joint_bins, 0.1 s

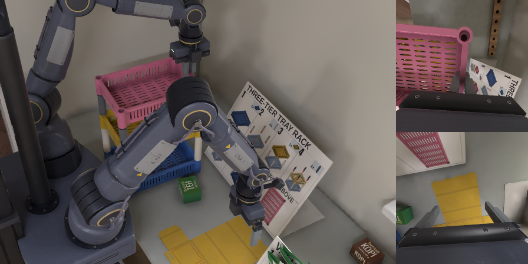R joints 0 33 -23 109 -12 34 -1, 418 -328 107, 0 0 -100, -15 -99 0, 110. L joints -37 34 -21 77 -8 78 106, 495 85 332, -1 0 -100, 100 -9 -1, 10. Torso joints 512. Base. Camera -212 -965 1238, 43 61 -67, 83 -55 4

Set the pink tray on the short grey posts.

128 128 128 128 128 128 128 255 128 128 128 129 128 127 128 0 128 128 128 128
